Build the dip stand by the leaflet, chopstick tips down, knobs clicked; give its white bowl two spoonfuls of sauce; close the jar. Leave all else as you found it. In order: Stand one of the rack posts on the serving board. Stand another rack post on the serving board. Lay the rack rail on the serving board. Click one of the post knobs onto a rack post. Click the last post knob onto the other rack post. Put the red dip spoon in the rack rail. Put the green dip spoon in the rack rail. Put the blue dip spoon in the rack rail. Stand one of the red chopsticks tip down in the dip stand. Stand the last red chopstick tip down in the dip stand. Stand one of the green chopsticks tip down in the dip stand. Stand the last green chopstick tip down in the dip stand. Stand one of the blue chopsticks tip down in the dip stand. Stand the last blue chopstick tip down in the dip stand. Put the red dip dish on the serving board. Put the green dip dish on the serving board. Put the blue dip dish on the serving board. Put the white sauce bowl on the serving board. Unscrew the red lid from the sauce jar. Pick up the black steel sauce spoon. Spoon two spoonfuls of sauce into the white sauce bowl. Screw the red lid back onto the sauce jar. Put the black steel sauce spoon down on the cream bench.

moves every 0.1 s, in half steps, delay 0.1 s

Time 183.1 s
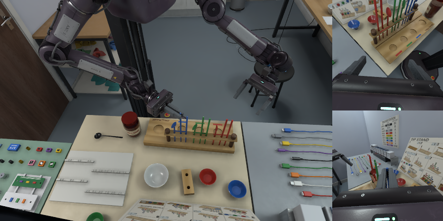C550 R507651369578509438437499422005e394597413 L576670393442571459442500582110e545599466

R499514503
R499512503
hold
hold
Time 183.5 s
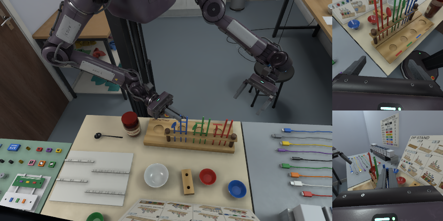C550 R507654369578509437437499422005e395598414 L576670393442571459442500582110e545599466

hold
R499500503500500500510
R499498503500500500508
R499498503
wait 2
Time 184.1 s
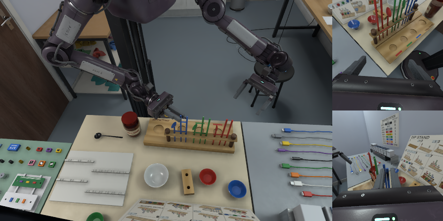C550 R507654369578509438437499422013e395598414 L576670393442571459442500582110e545599466

hold
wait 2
R484496515
R471490524
R474470515502498506500
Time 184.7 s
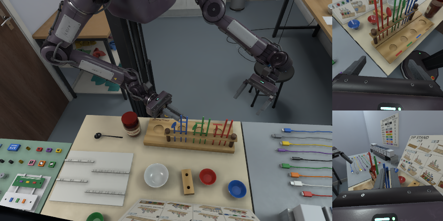C550 R504654371578509437437499422013e395597414 L576670393442571459442500582110e545599466

R489450495506494513540
R508440473512492521540e469444427
R523444458515490526540
R527466451514488529540
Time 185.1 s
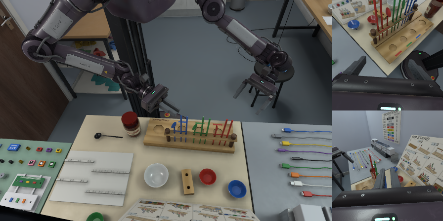C550 R504643368578522442441497419017e388587406 L575670393442571459442500582110e545599466

R527490451514486529540
R527500451517486529540
R526504452517488529537
R526506452515488531500
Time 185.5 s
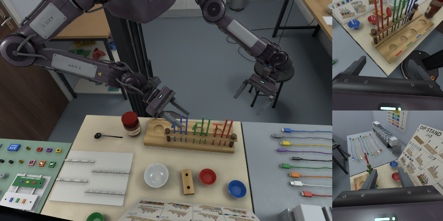C550 R510642356576546455451495413057e388577386 L576670393442571459442500582110e545599466

R526506452515488531500
R525512450515488531500
R522522450515488531500
R514538452514490529500e547526466
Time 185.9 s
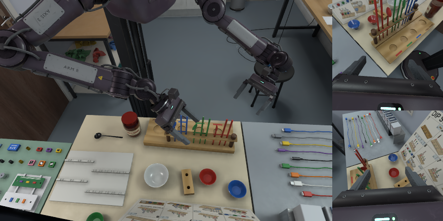C550 R516644345567567468460495408090e397567368 L576670393442571459442500582110e545599466

R511552462512492526500e539574501
R511566473512492521500e543594515
R511582481511492517500e552588513
R509598484509494513500e555574511
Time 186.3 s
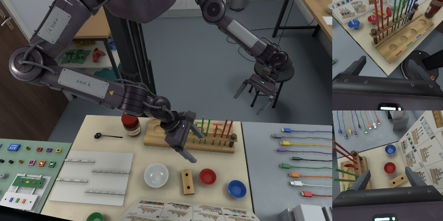C550 R519657336555580478466497406090e406579365 L576670393443571459442500582110e545599466

R508604487505494511500
R508600487504496509500
R509592489503498508500
R513576491502498506500
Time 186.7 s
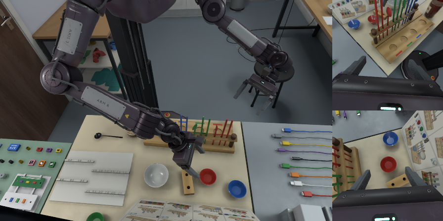C550 R521680332549585484470499405090e418593368 L576670393442571459442500582110e545599466

R513554494
R512530497500500500500
hold
hold
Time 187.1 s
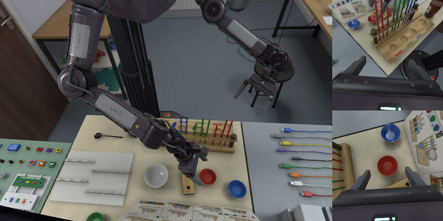C550 R524691330548586485471500404090e427599369 L576670393442571459442500582110e545599466

R498498504
hold
R501504502
R511520498
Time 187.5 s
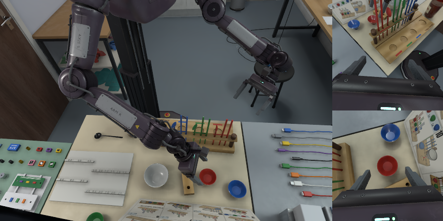C550 R524691330548586485471499404090e427600370 L575670393442571459442500582110e545599466

R519536497
R524542496
R522540497
R515528497
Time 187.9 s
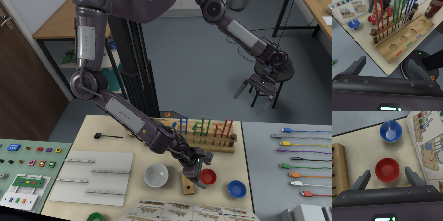C550 R529700329548586485471500404090e434603371 L576670393442571459442500582110e545599466

R509516499
hold
hold
R498496501500500500473
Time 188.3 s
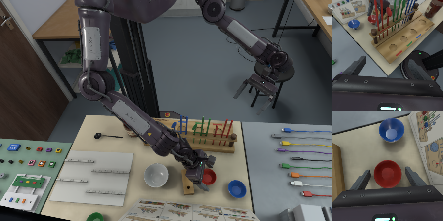C550 R531703328548586485471500404090e439605372 L576670393442571459442500582110e545599466

hold
R501498502
hold
hold
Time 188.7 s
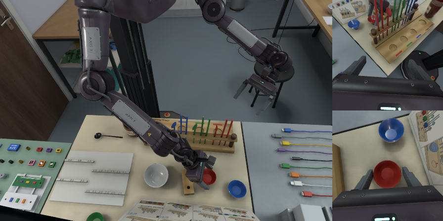C550 R531703328548586485471500404069e439605372 L576670393442571459442500582110e545599466

hold
hold
R498498504500500500495
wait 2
R499478503
R499454503
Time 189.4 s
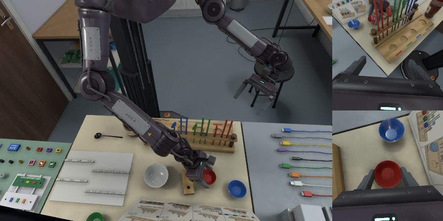C550 R530703329548587486471500404067e439605372 L576670393442571459442500582110e545599466

R500430500
R498414504
R499398503500502500500
R499392503
